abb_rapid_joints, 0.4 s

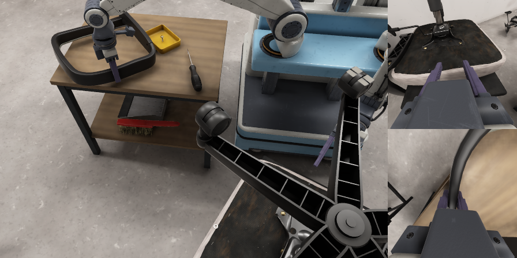R joints 75 53 64 0 63 -18, 424 -724 551, 0 0 -100, -84 -55 0, 18. L joints -29 48 145 0 -78 0, 679 -39 526, 79 -45 -42, -49 -87 0, 50. Torso joints 324. Camera 1136 -346 1288, -58 -9 -81, -14 99 -1
T_ROB_R: MoveAbsJ [75.1,52.7,64.3,0.1,63.2,-18.4], vmax, fine, tool0;
T_ROB_R: g_MoveTo 18.3;
T_ROB_L: MoveAbsJ [-29.2,47.6,145.3,-0.2,-78.4,-0.1], vmax, fine, tool0;
T_ROB_L: g_MoveTo 50.0;
Set_torso [323.6];

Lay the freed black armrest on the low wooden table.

T_ROB_R: MoveAbsJ [74.6,53.6,65.9,-1.4,60.1,-17.1], vmax, fine, tool0;
T_ROB_R: g_MoveTo 0.0;
